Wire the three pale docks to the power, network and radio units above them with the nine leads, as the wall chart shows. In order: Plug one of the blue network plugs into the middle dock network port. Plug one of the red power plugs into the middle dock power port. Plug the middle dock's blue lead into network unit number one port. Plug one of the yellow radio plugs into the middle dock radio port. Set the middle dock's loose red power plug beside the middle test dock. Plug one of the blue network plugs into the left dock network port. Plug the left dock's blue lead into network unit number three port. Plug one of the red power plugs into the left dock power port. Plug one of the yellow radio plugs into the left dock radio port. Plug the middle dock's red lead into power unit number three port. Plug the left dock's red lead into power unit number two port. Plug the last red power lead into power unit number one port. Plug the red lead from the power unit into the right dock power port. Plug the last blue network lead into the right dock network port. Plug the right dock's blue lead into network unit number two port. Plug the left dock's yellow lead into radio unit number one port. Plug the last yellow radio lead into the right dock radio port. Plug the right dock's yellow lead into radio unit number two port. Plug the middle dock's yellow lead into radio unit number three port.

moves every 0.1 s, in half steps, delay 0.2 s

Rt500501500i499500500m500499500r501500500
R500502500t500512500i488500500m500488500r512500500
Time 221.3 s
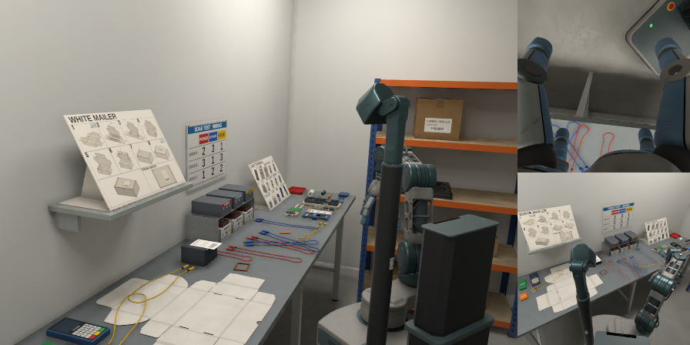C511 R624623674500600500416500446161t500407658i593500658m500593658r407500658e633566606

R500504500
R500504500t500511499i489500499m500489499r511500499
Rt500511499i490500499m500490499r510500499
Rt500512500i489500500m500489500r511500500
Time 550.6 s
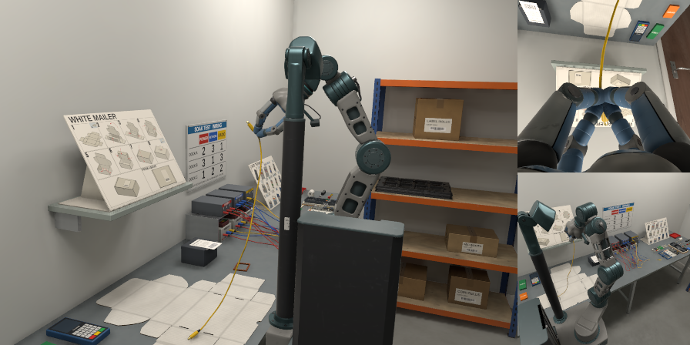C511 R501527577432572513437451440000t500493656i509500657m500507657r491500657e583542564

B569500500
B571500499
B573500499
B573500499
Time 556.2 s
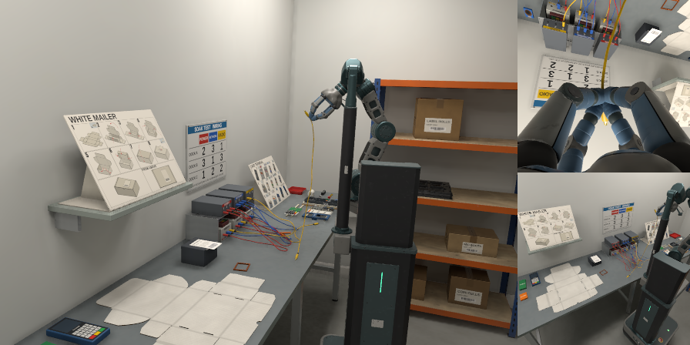C511 R559527753431572501448451430000t500493656i509500657m500507657r491500657e642542755

B508500514
B509500516
B510500517
B510500517
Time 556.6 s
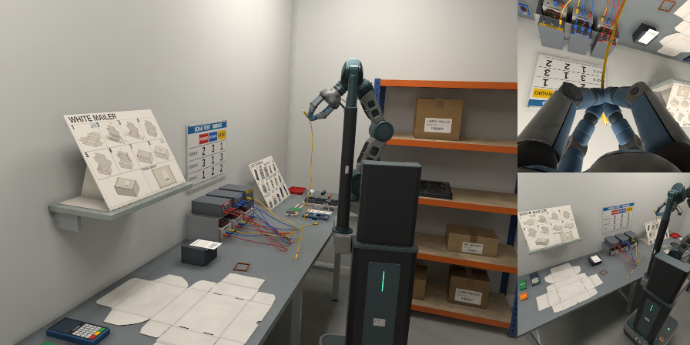C511 R558527753431572498451451428000t500493656i509500657m500507657r491500657e641542758

B510500517
B509500517
B509500516
B509500515
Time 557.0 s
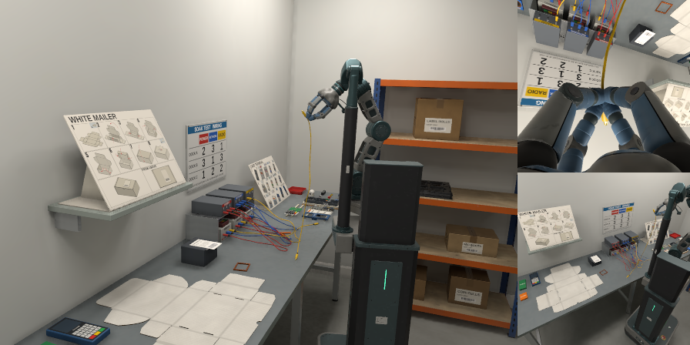C511 R556527753431572495455451425000t500493656i509500657m500507657r491500657e638542763

B508500513
B507500512
B506500510
B505500508
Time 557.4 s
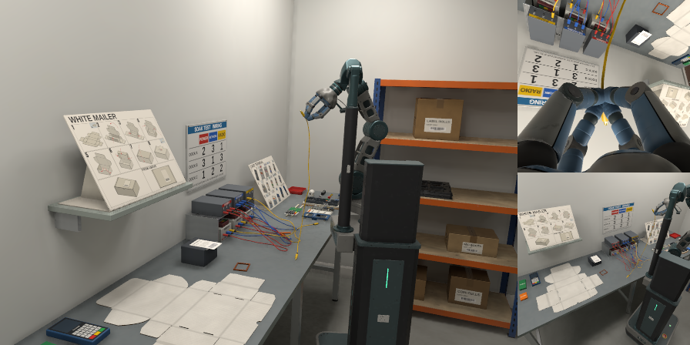C511 R554527754431572491458451424000t500493656i509500657m500507657r491500657e636542767

B503500506
B502500504
hold
B501500501
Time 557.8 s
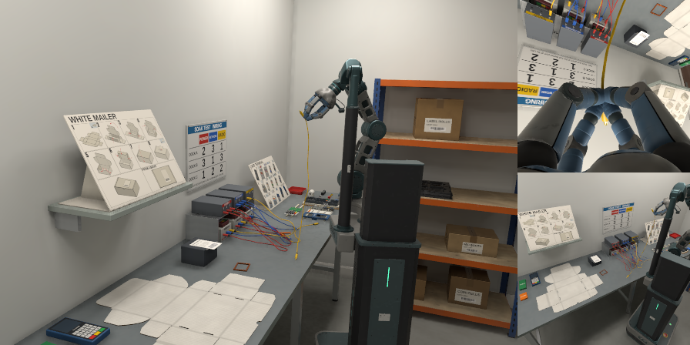C511 R553527754431572490460451422000t500493656i509500657m500507657r491500657e635542769

B502500503
B504500507
B505500510
B507500512
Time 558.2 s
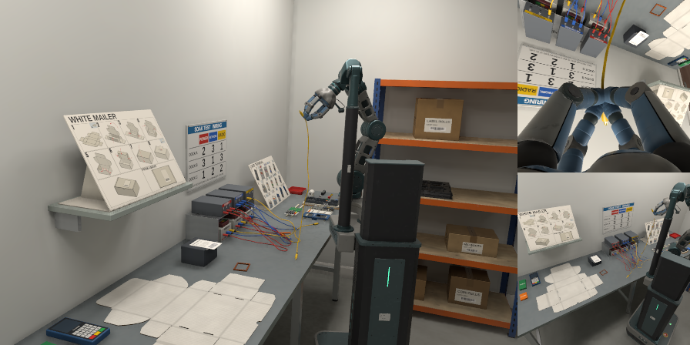C511 R553527753431572489461451422000t500493656i509500657m500507657r491500657e634542769

B508500513
B508500515
B509500516
B510500517
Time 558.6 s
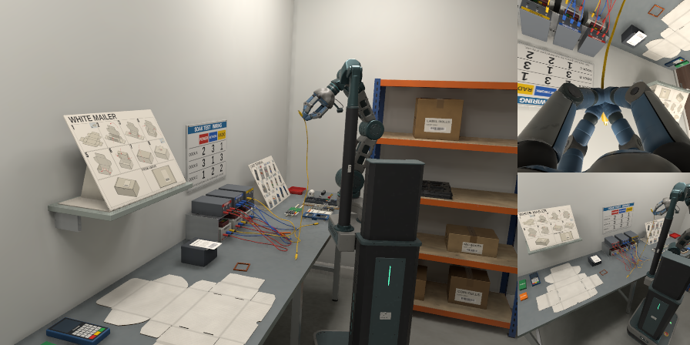C511 R552527754432572487464451421000t500493656i509500657m500507657r491500657e633542772

B510500517
B509500516
B508500515
B508500514
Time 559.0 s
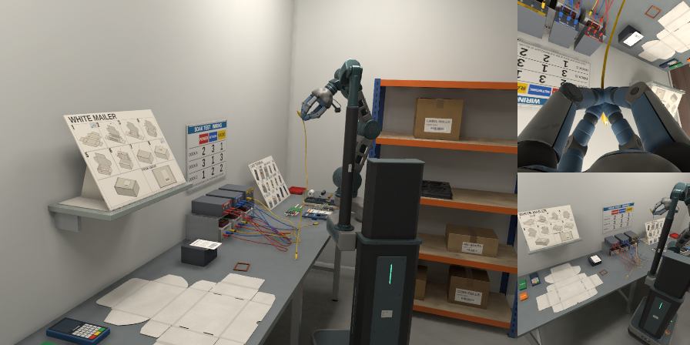C511 R550527754433572483468451419000t500493656i509500657m500507657r491500657e630542776

B507500512
B506500510
B504500507
B503500505
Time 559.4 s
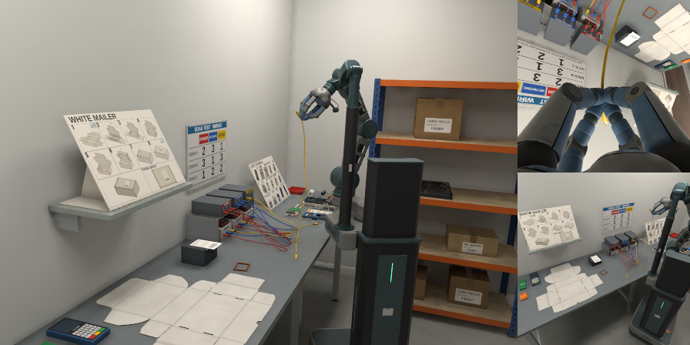C511 R548527753433572480471451418000t500493656i509500657m500507657r491500657e627542779

hold
hold
hold
B500500500
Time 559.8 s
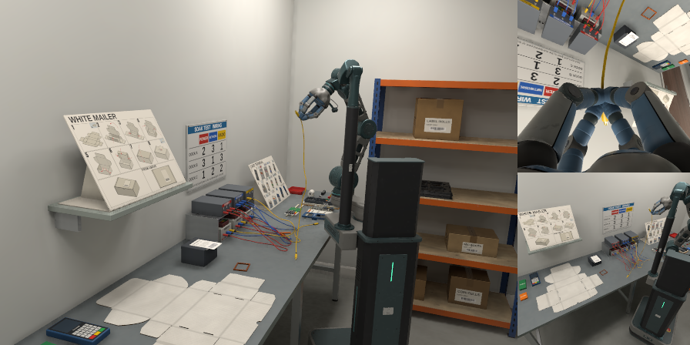C511 R548527753434572479472451417000t500493656i509500657m500507657r491500657e626542781

hold
hold
R517502510500514500500
R534504520500526500500
R542506524500534500500
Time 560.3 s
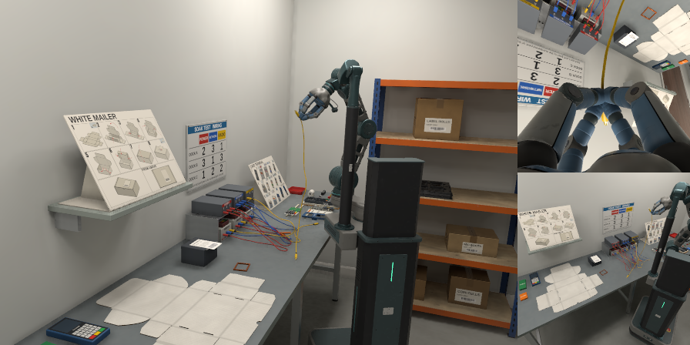C511 R548527753434572480472451418000t500493656i509500657m500507657r491500657e626542781

R541508527500536500500
R540514528500536497500
R541518530500534497500
R539528534499534496500
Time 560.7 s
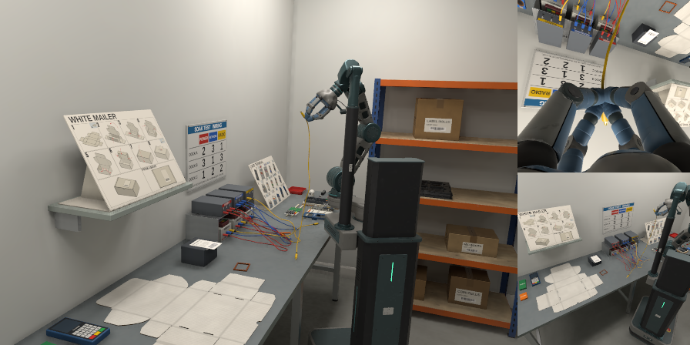C511 R556529759430572497452451427000t500493656i509500657m500507657r491500657e630546775

R535538536500534493500
R528556539499532488500
R520574542497530485500
R512588545494528485500
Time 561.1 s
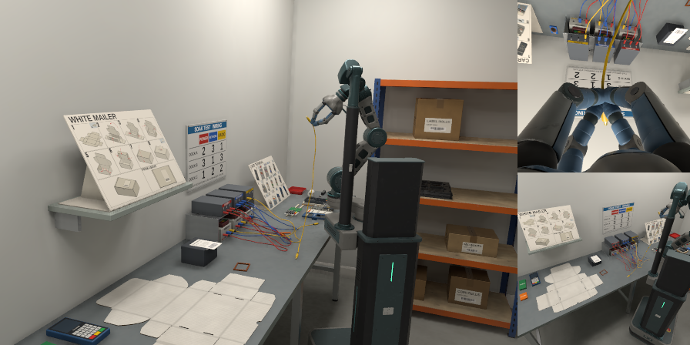C511 R564536767434574514434452442000t500493656i509500657m500507657r491500657e637550767

R507596544494524485500
R503598542494520485500
R500598542493518483500
R493598542491516484500
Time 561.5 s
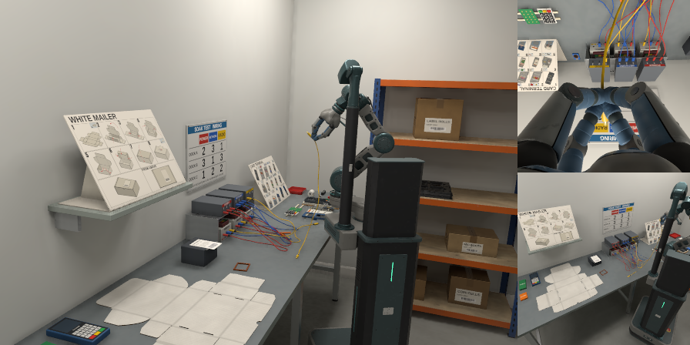C511 R567556777447581523419459458000t500493656i509500657m500507657r491500657e646556761

R484598540491512484500
R477596541492510486500
R469596539492506486500
R459594536492502486500e404484423
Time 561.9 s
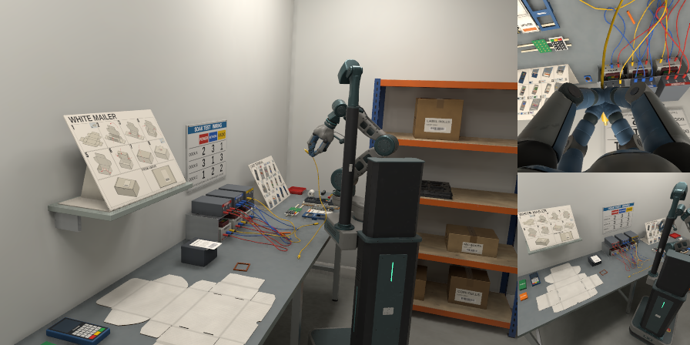C511 R565577786459588523411467469000t500493656i509500657m500507657r491500657e647558751

R451592535492498486500e389476429
R448590534492496486500e386462446
R448588534494496487500
R450588533494496487500
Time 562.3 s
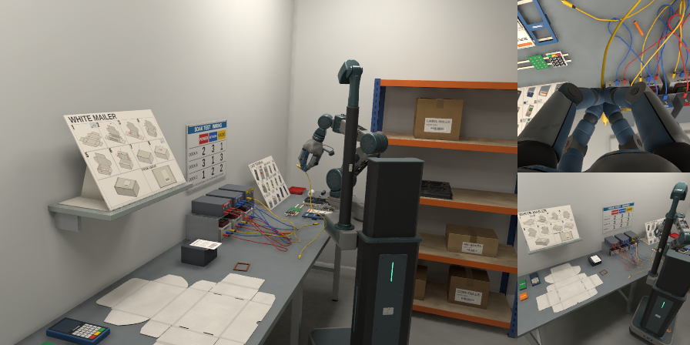C511 R556598793469594518407475473000t500493656i509500657m500507657r491500657e628554736

R451588535495496486500
R445588534496496488500
R440586533496496488500
R440580530497496490500
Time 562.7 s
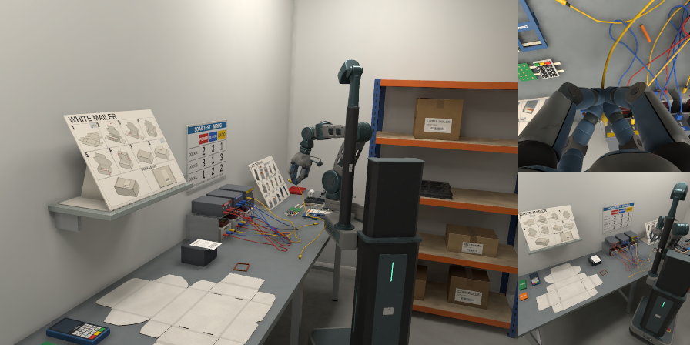C511 R546617800478597510406482471000t500493656i509500657m500507657r491500657e610543740

R441574527499496491500
R440568525500496493500
R438564524498496494500
R436562523499496496500
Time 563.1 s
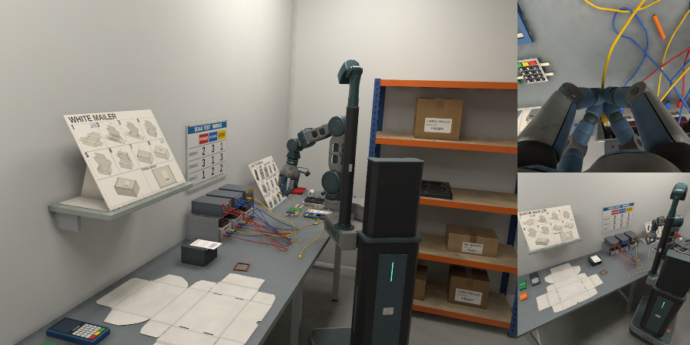C511 R534634806486599507405489470000t500493656i509500657m500507657r491500657e594538758

R435560522499496496500
R435560522499496496500
R435562522499496496500
R436562521498496497500
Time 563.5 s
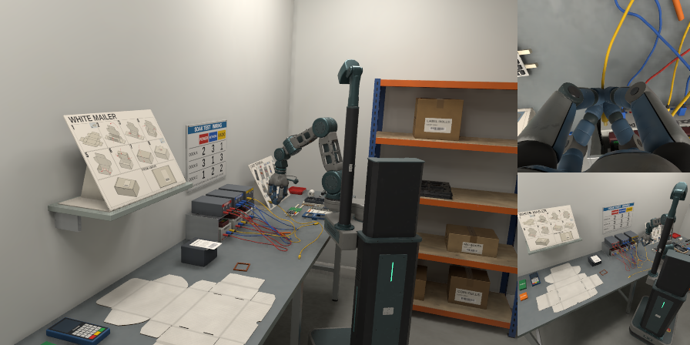C511 R522647811491600504406493468000t500493656i509500657m500507657r491500657e577541771

R439558521498496497500
R448548517
R459540512502498499500
R469532508
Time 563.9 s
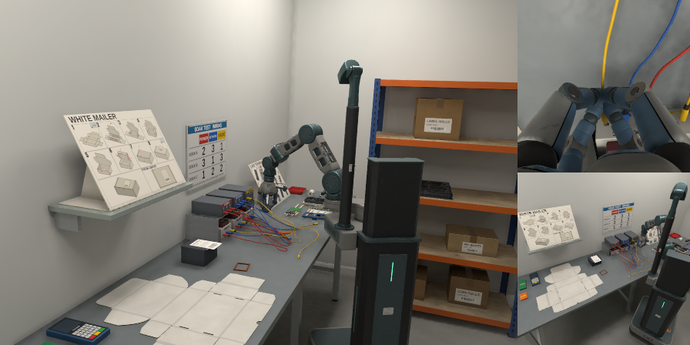C511 R509660816495600502406496466000t500493656i509500657m500507657r491500657e561550781

R476526507
R486516505
hold
hold
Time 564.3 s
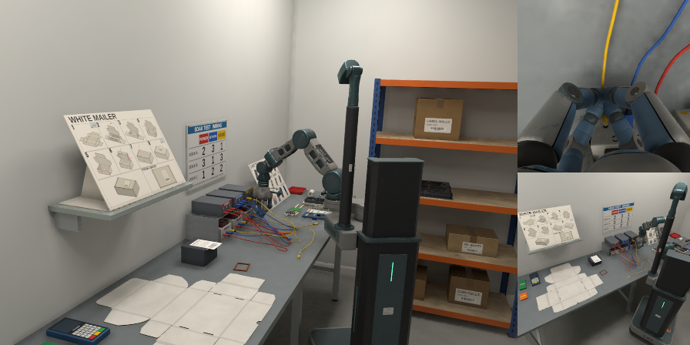C511 R503667818496600502406497465000t500493656i509500657m500507657r491500657e554557784

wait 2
R497504502
R493506505
R491506504
R491502504
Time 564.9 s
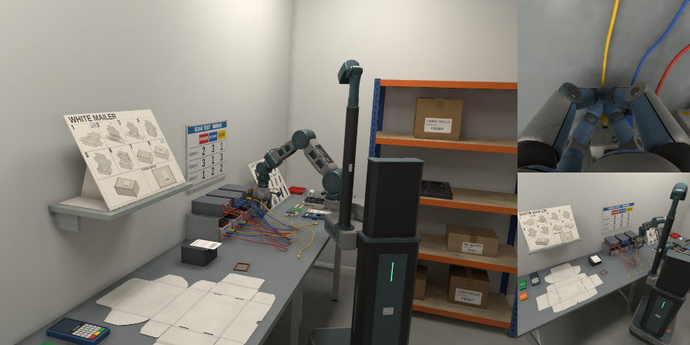C511 R503667818495600503406497465000t500493656i509500657m500507657r491500657e554558785

R494496502
R495492503501500504500
R494490502
R494488502
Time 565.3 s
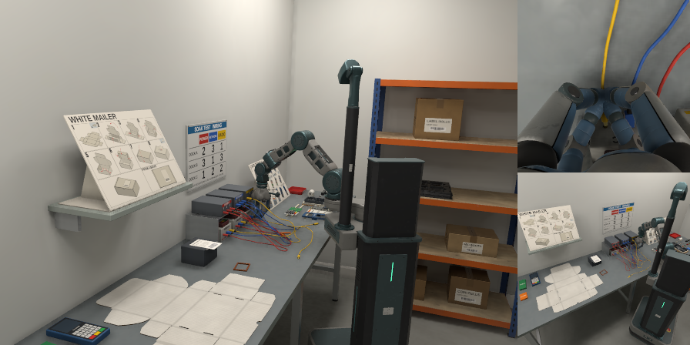C511 R502668818496600502406497465000t500493656i509500657m500507657r491500657e553559785

R496492501502498503500
hold
hold
hold
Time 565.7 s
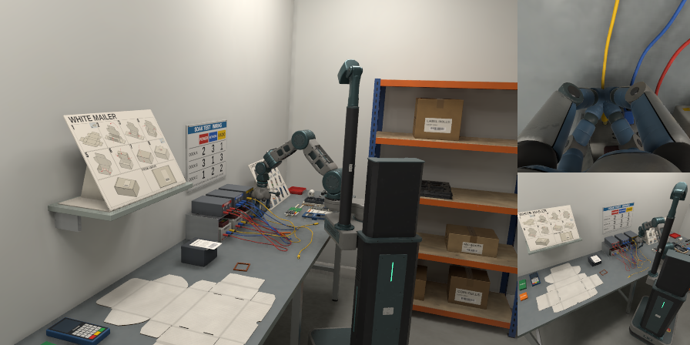C511 R502667819494600503406496465000t500493657i509500657m500507657r491500657e553558785

hold
R496492501
R494490502502500506500
R494488502
R492488503502500506500
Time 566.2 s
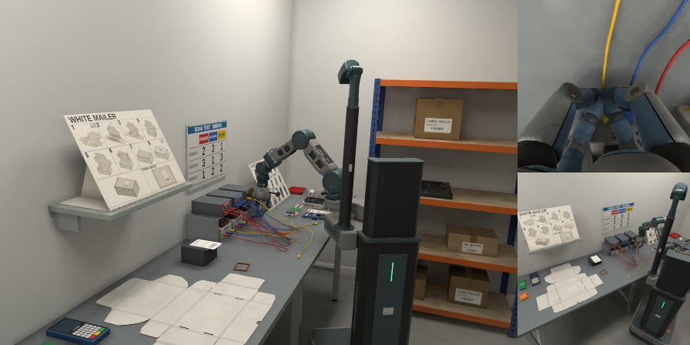C511 R501667819494600503407496465000t500493657i509500657m500507657r491500657e554558785

R488488504503500505500
R485488506505500507500
R480488507503500508500
R479488508503500508500
